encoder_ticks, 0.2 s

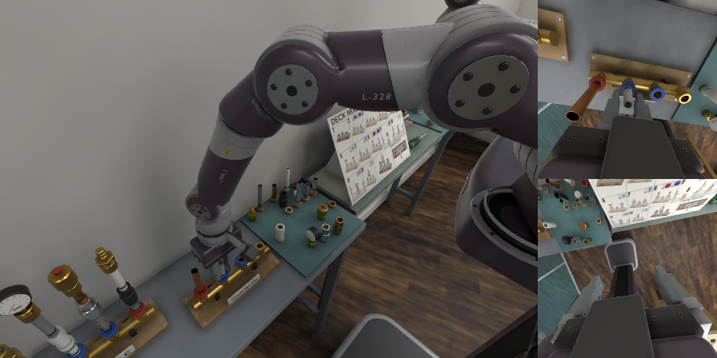R joints -14 3 15 128 0 34 14, 327 -124 383, 0 0 -100, 0 -100 0, 94. L joints 30 64 22 70 0 25 -30, 448 415 106, 0 0 -100, 0 -100 0, 27. Torso joints 941. Base. Camera 124 585 677, 54 -53 -65, -69 -72 1
1894,2085,2221,3501,2048,2433,2202,94,2393,2771,2302,2840,2050,2327,1702,27,941,0,0,2048

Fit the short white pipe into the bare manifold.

1895,2089,2221,3497,2048,2433,2201,94,2392,2772,2301,2838,2050,2330,1703,27,941,0,0,2048
